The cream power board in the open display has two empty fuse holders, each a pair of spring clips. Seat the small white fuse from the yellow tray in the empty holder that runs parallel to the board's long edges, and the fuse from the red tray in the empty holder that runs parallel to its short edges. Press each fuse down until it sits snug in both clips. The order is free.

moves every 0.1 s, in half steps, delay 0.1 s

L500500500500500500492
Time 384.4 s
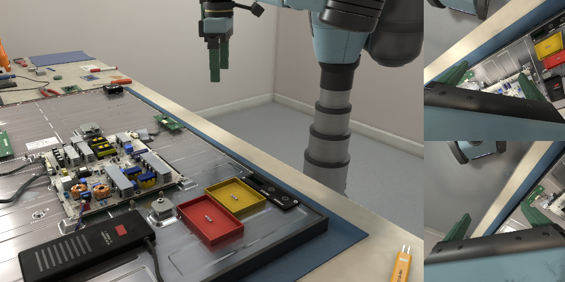C526 R497540542500600500482500402110e531497607 L503557456499600499481499402110e559513408

L500504490500492500500
L504510473500482500482
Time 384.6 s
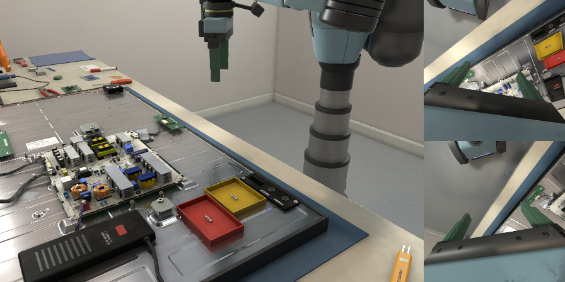C526 R497540542500600500482500402110e531497607 L503557456499600499482499402102e559513408

L507520449500474500500
L506530428500472500475
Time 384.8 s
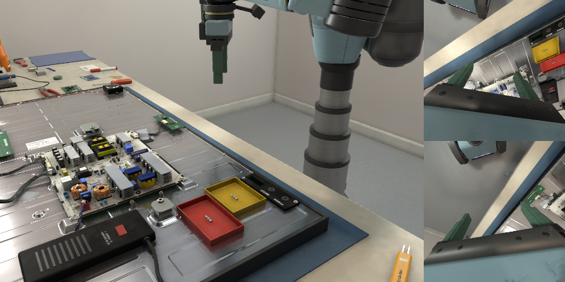C526 R497540542500600500482500402110e531497607 L504558452499600499490499401084e560515408

L508540412500472500500
L509544404500472500472
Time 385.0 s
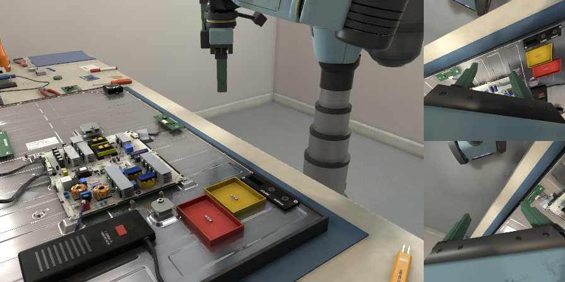C526 R497540542500600500482500402110e531497607 L504562444500600500501500400064e565520406

L510546401500474500500
L510548401500474500485
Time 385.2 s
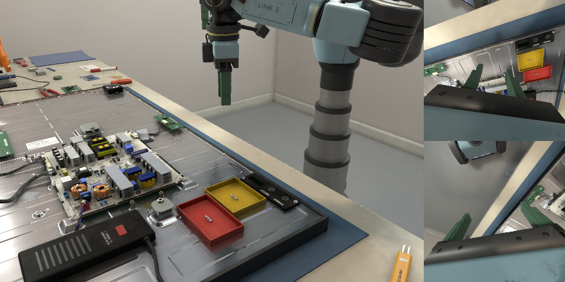C526 R497540542500600500482500402110e531497607 L506567433500600500511500401043e571525405

L509552404500472500500
L509558407498472501500
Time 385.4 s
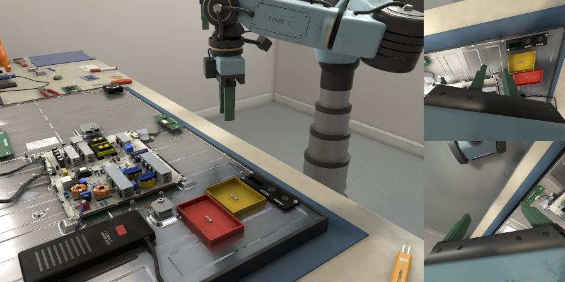C526 R497540542500600500482500402110e531497607 L507573422500600500521500402034e577529405

L508562412498472501500
L508566417500472500500e518516502
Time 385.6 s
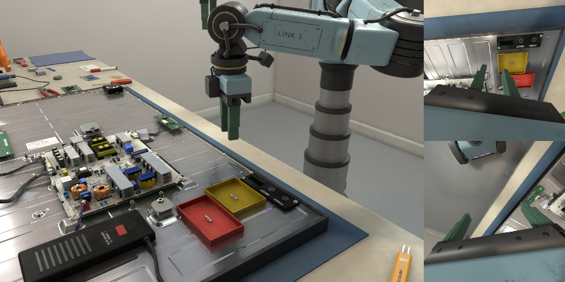C526 R497540542500600500482500402110e531497607 L508579412500600500532500405034e581531405

L507568432500472500500e511516502
L503566452498472501500e504512502
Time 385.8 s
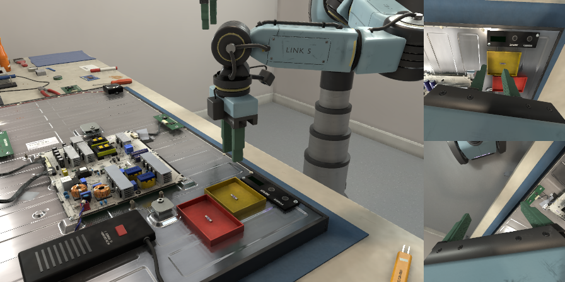C526 R497540542500600500482500402110e531497607 L509587403500600501542501409034e583533405

L501552470498476501500
L501536487500484500500
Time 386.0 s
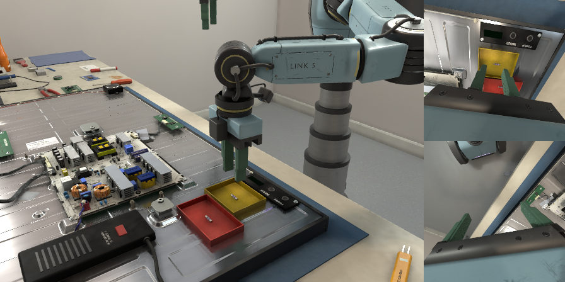C526 R497539542500600500482500402110e531497607 L510594399500600500551500414034e583534405

L501524497500490500500e496488498
Le498484497
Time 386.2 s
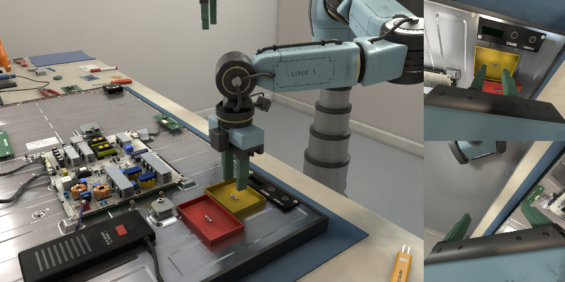C526 R497540542500600500482500402110e531497607 L510597398500600501555500417034e583534405

L500502500
hold
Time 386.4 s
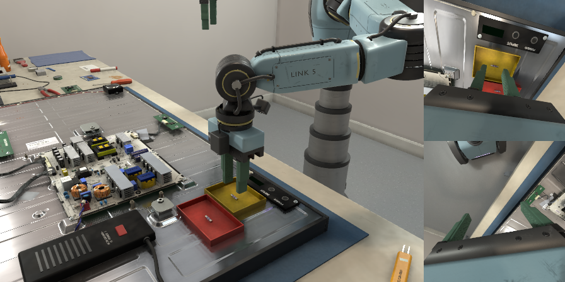C526 R497540542500600500482500402110e531497607 L510598398500600500556500417034e583532405

L498500501
hold
hold
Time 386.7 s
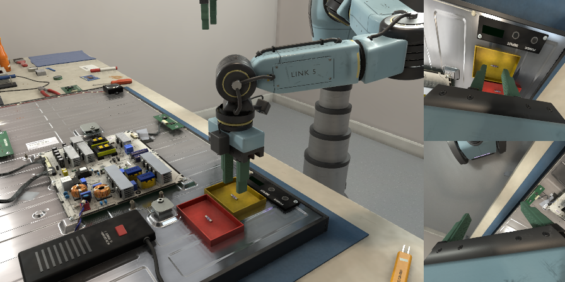C526 R497540542500600500482500402110e531497607 L510598398500600500556500417034e583532405

hold
L501508502
L503518501500500500496
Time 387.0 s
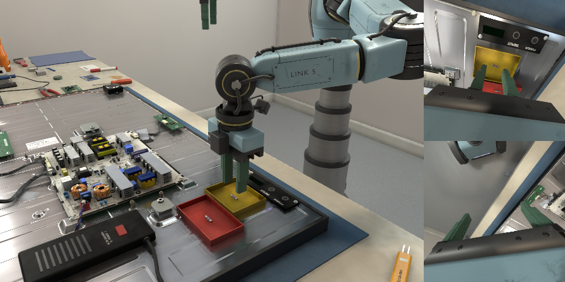C526 R497540542500600500482500402110e531497607 L509598398500600500556500417034e583532405

L503524501e494490499
L500524500e492486498
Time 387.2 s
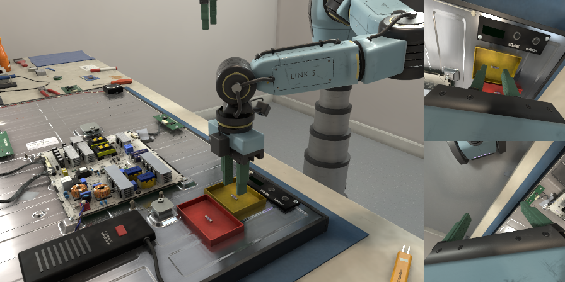C526 R497540542500600500482500402110e531497607 L510600398500600500556500417030e583532405

L500520500e492488498
L501514502e494492499
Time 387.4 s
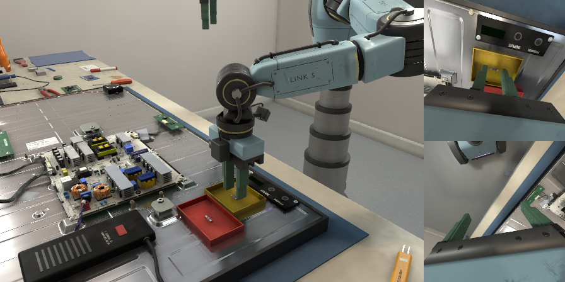C526 R497539542500600500482500402110e531497607 L510602398500600500556500417030e582530404

L500506500e497494499
hold
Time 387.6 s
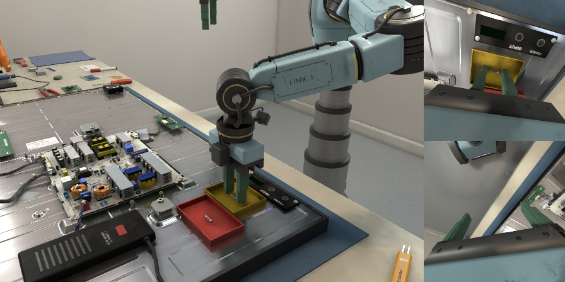C526 R497540542500600500482500402110e531497607 L510604398500600500556500417030e581529404

hold
L500500500500500500486
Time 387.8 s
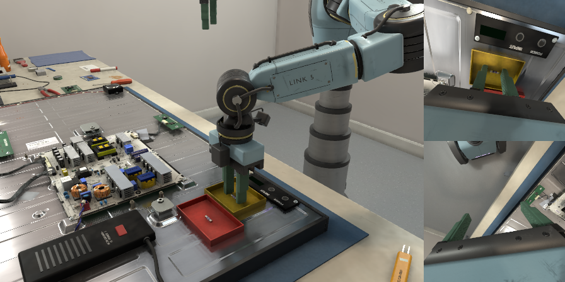C526 R497540542500600500482500402110e531497607 L510604398500600500556500417030e581529404

hold
hold
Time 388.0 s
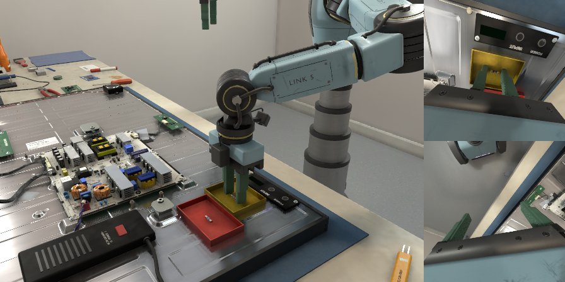C526 R497540542500600500482500402110e531497607 L510604398500600500556500417022e581529404

hold
hold
L500500500500500500496
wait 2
L498486501
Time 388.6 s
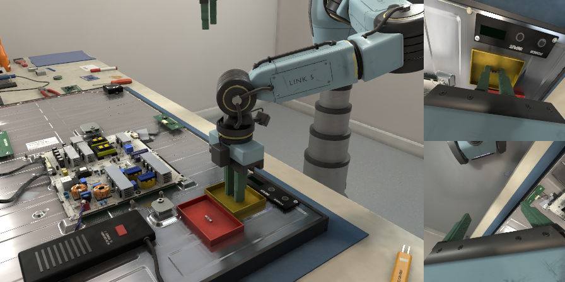C526 R497540542500600500482500402110e531497607 L510604398500600500556500417019e581529404

L495470503
L480454514500502500500
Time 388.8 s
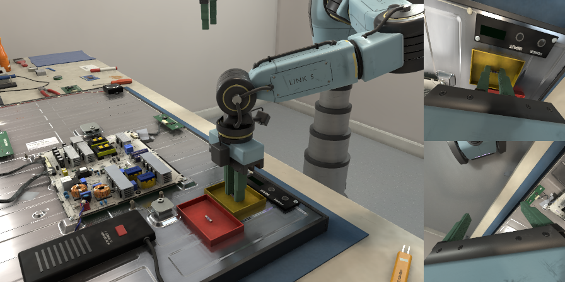C526 R497540542500600500482500402110e531497607 L510603398500600500556500417019e581529404

L460446527
L437450543
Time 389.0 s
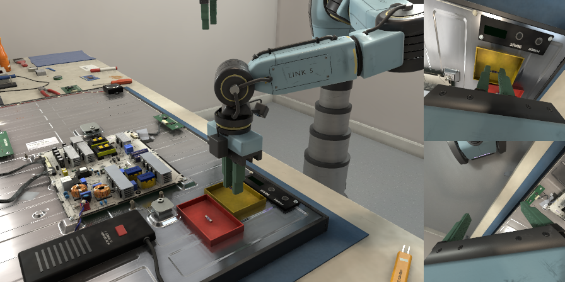C526 R497540542500600500482500402110e531497607 L508598399500600500555500417019e581528404

L426462551500502500500
L418472554
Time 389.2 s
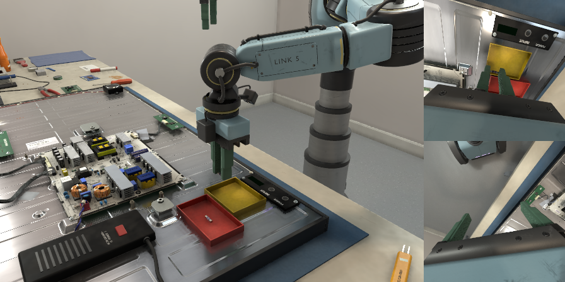C526 R497540542500600500482500402110e531497607 L501593404500600500555500417019e575526405

L415480556500502500500
L414488559
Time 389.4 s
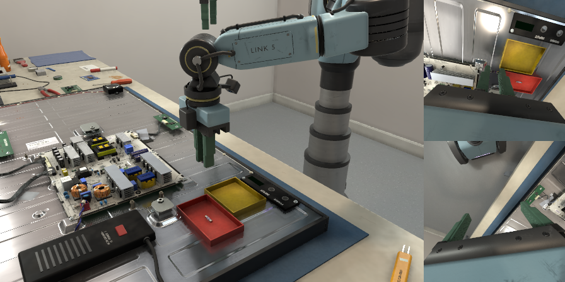C526 R497540542500600500482500402110e531497607 L493589409500600500555500416019e566521406

L413492557500502500500
L413494557
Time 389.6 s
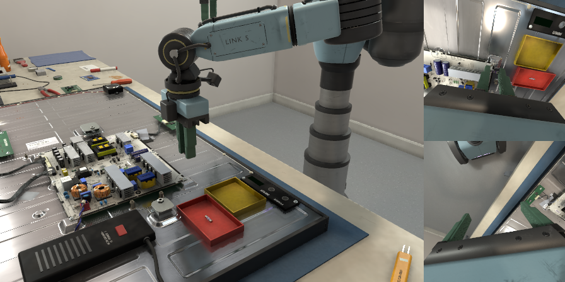C526 R497540542500600500482500402110e531497607 L483588416500600500554500416019e555517409

L416498558501502502500
L414502559501502502500
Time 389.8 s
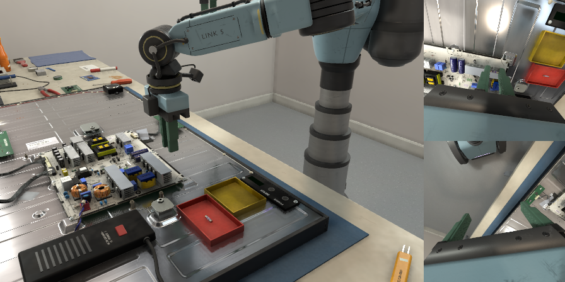C526 R497540542500600500482500402110e531497607 L474587422500600500553500415019e545515414

L413506557
L415510556500502500500
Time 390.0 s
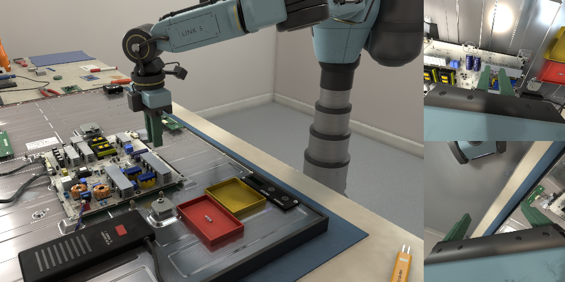C526 R497540542500600500482500402110e531497607 L464587428500600500553500415019e536514421

L420514553
L432518546499504503500
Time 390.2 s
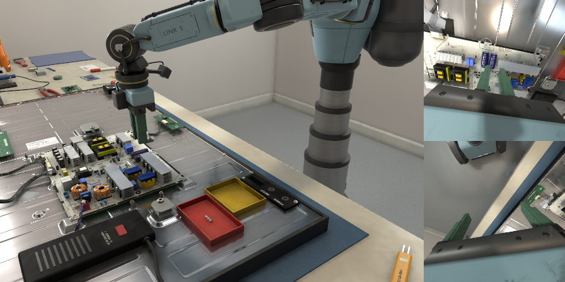C526 R497540542500600500482500402110e531497607 L455588434501600501552500415019e526515429

L447518536
L466518521
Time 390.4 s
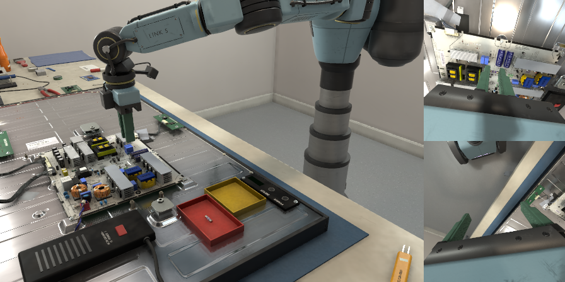C526 R497540542500600500482500402110e531497607 L447590439500600500551500414019e519518438

L482518510
L492512503
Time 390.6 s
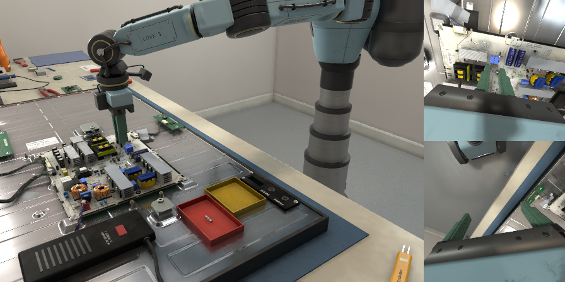C526 R497540542500600500482500402110e531497607 L443592442500600500551500414019e516520444

L498506501
L500502500
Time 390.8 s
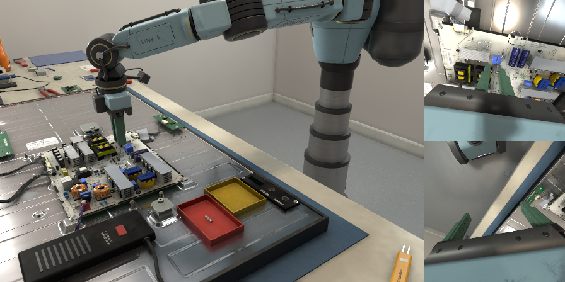C526 R497540542500600500482500402110e531497607 L442594443500600500551500414019e515522445

hold
hold
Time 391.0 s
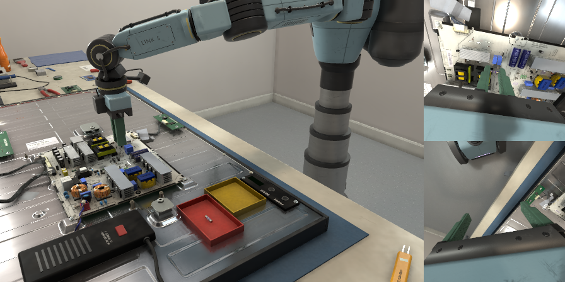C526 R497540542500600500482500402110e531497607 L442594443499600500551500414019e515522445

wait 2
L501508497
L499514496
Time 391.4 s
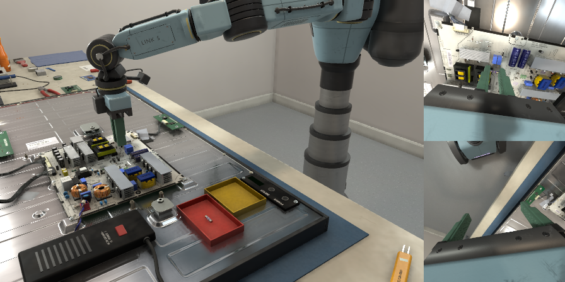C526 R497540542500600500482500402110e531497607 L442594443499600500551500414019e515522445

L499516498
L500516500
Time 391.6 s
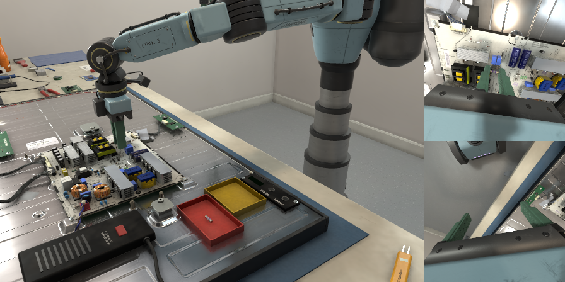C526 R497540542500600500482500402110e531497607 L442596442500600500551500414019e514523446

L500516500
L500514500
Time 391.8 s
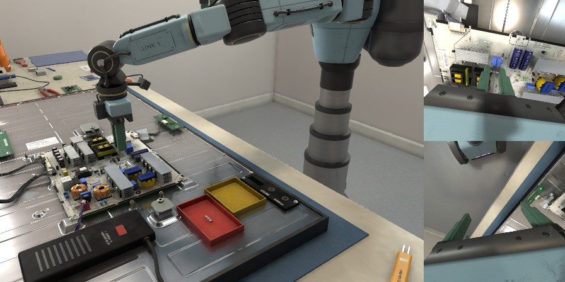C526 R497540542500600500482500402110e531497607 L442598442500600500551500414019e514524446

L500510500
L500508500
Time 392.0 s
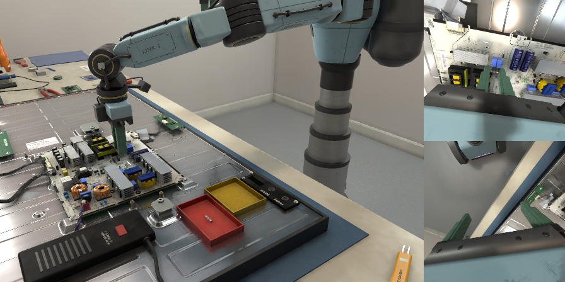C526 R497540542500600500482500402110e531497607 L442599442500600500551500414019e514525447

L500508500
hold
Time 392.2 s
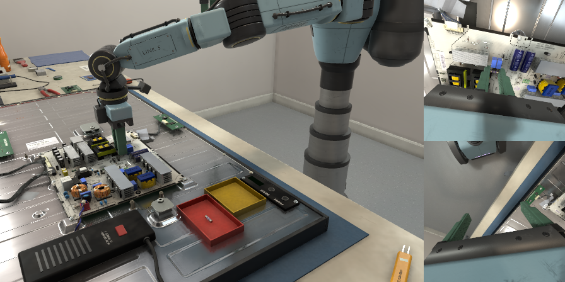C526 R497540542500600500482500402110e531497607 L442600442500600500551500414019e514525447

L500502500
hold
hold
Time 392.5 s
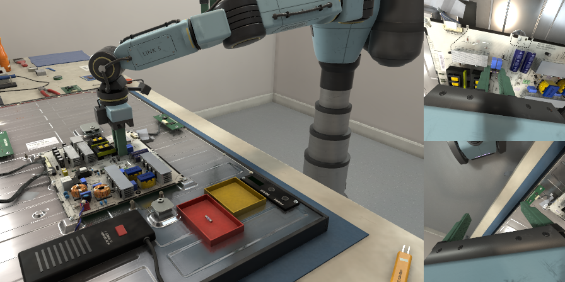C526 R497540542500600500482500402110e531497607 L442600442499600500551500414019e514526447

L500502500500500500510
L500500500500500500503
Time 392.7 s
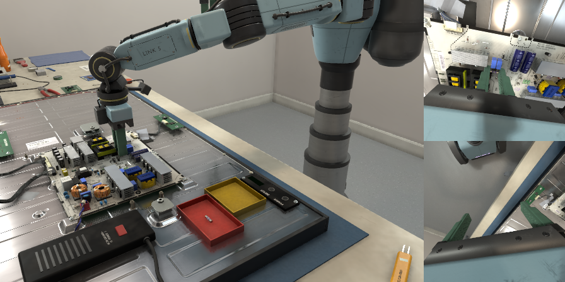C526 R497540542500600500482500402110e531497607 L442600442499600500551500414020e514526447

Le495492506
L498500501500500500503
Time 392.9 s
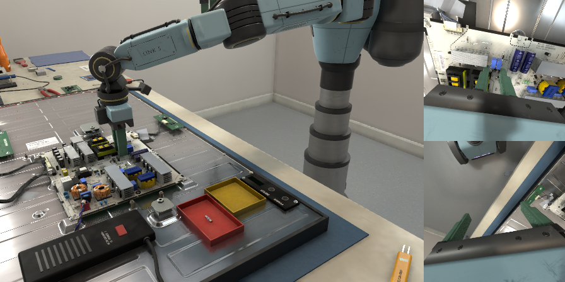C526 R497540542500600500482500402110e531497607 L442600442499600500551500414022e514526447

L500496500
L502492499
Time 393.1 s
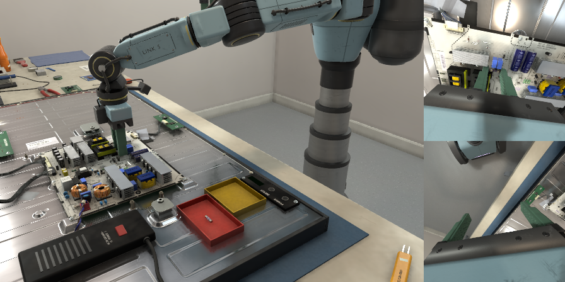C526 R497540542500600500482500402110e531496608 L442600442499600500551501414026e514524448

L501484497
L500482500
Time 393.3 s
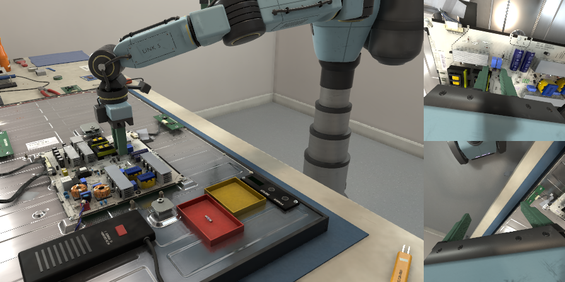C526 R497540542500600500482500402110e531497608 L442599442499600500551500414026e514524447

L500484500
hold
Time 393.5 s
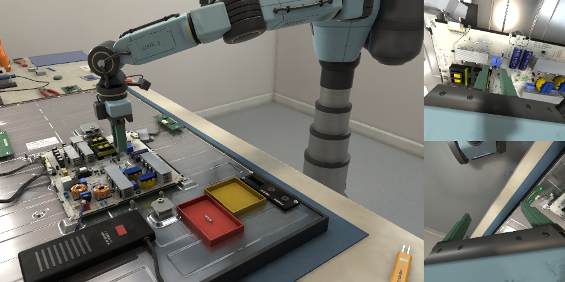C526 R497540542500600500482500402110e531497608 L442597442499600500551500414026e514523447

hold
hold
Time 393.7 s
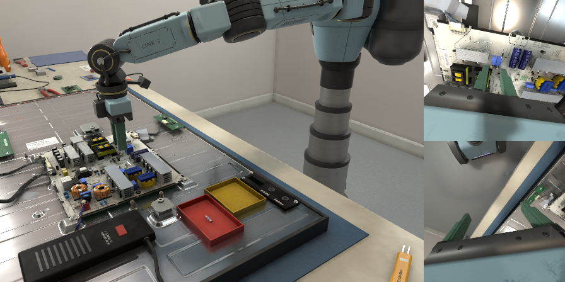C526 R497540542500600500482500402110e531497608 L442596442499600500551501414026e514522446

L503500493499492498487
L505500487499486498474
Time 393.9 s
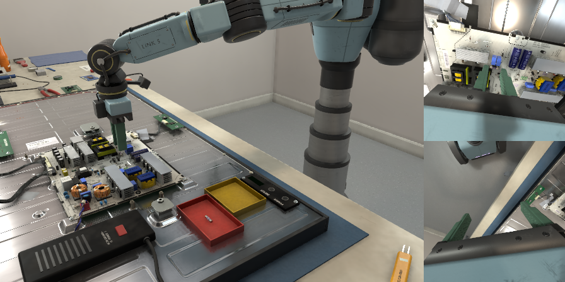C526 R497540542500600500482500402110e531497608 L442596442499600500551500414026e514522446

L505500489500490500500
hold
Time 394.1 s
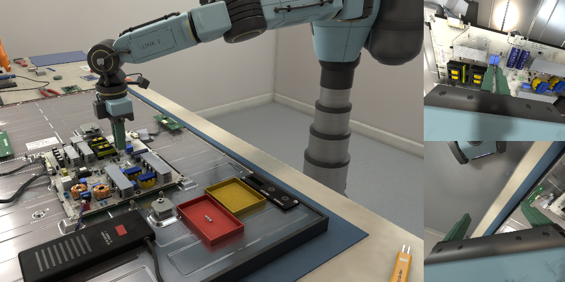C526 R497540542500600500482500402110e531497608 L443596440500600500556500417000e514522446

hold
hold
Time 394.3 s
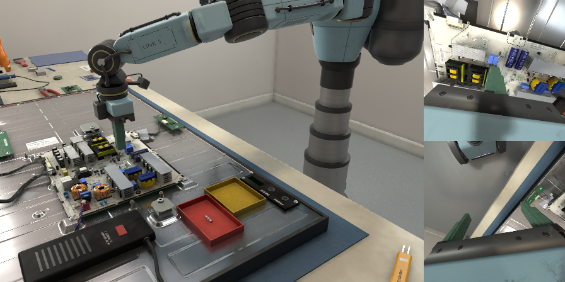C526 R497540542500600500482500402110e531497608 L443596440500600500557500418000e515522445

L497506499
L499512498
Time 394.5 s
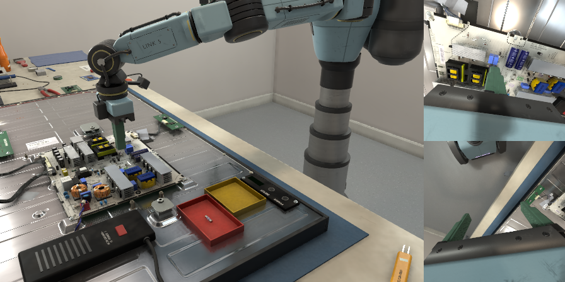C526 R497540542500600500482500402110e531497608 L443596440500600500556500417000e515522445

L500516500
L500514500
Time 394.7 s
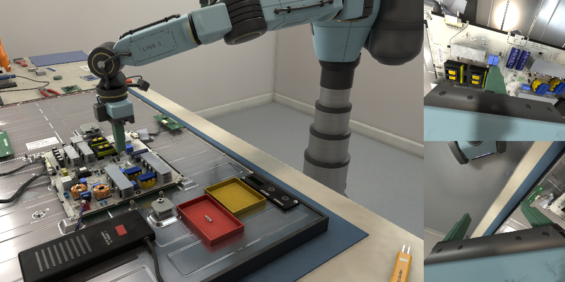C526 R497540542500600500482500402110e531497608 L443598440500600500556500417000e514523446

L500512500
L500512500
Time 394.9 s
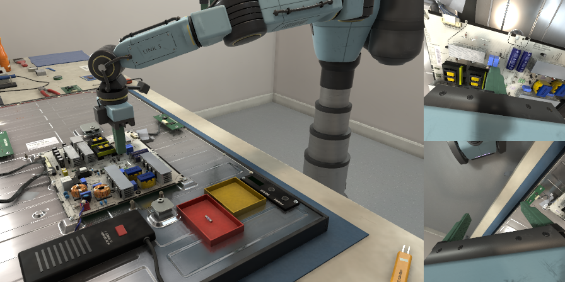C526 R497540542500600500482500402110e531497608 L443599440500600500556500417000e514524446

hold
L501506502
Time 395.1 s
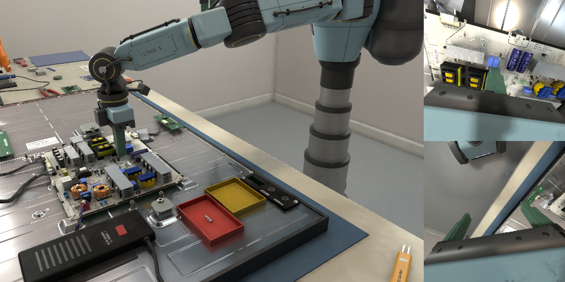C526 R497540542500600500482500402110e531497608 L443600440500600500557500418000e514525447

hold
hold
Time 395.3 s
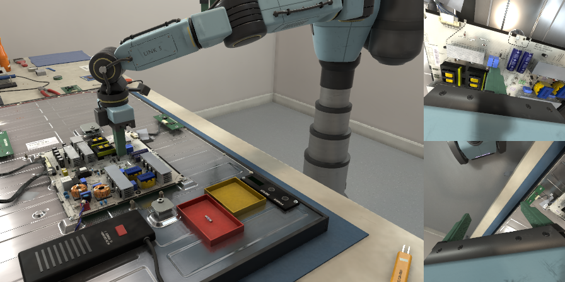C526 R497540542500600500482500402110e531497608 L443600440499600500557500418000e514525447

hold
hold
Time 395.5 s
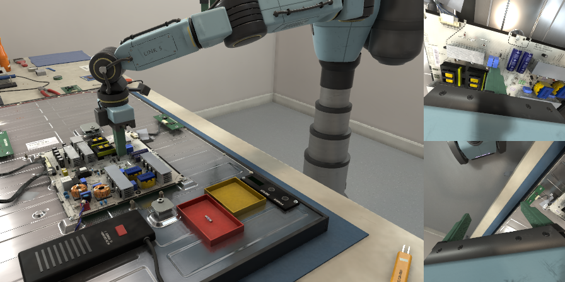C526 R497540542500600500482500402110e531497608 L443600440499600500557500418000e514525447

hold
L500492500
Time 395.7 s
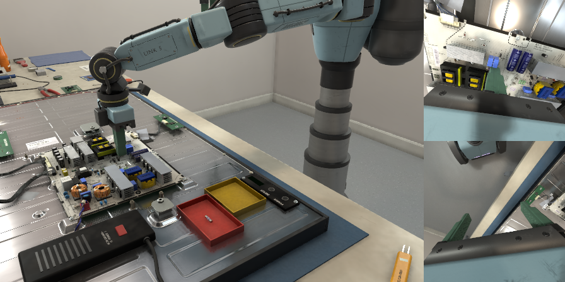C526 R497540542500600500482500402110e531497608 L443600440499600500557500418000e514525447

L502476499
L515462483
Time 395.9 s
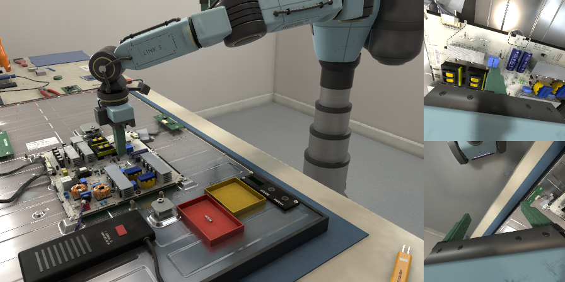C526 R497540542500600500482500402110e531497608 L443599440500600500556500417000e514525446

L533458463
L551466443
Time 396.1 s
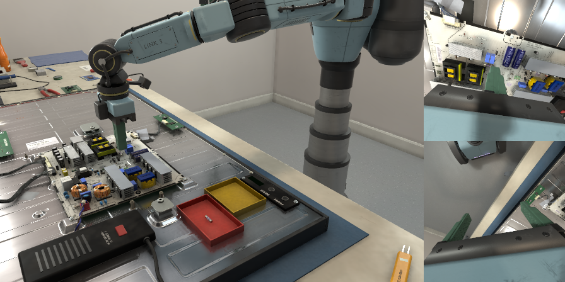C526 R497540542500600500482500402110e531497608 L445595437500600500556500417000e516522443

L563480430502500499519
Re500500500 L569490424e563480430
